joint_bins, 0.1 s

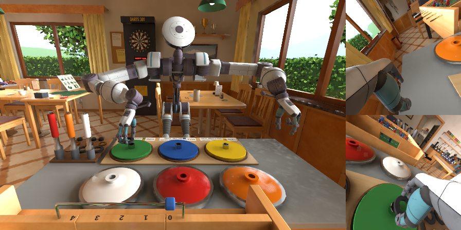R joints 85 68 -75 129 -148 80 -94, 623 -295 93, 0 0 -100, 94 -34 0, 60, tips 21 18 153, 30 97 155, 6 100 154. L joints 94 87 -75 109 56 -56 54, 666 576 171, -1 0 -100, -94 -35 1, 35, tips 21 -20 153, 21 -96 155, 8 -54 93. Torso joints 405. Base. Camera 1502 -51 505, -96 1 -29, 1 100 1

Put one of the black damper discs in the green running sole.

127 126 128 127 127 129 129 95 128 128 128 128 128 128 128 128 128 128 128 128 128 128 128 128 75 128 128 128 128 128 128 128 128 128 128 128 128 128
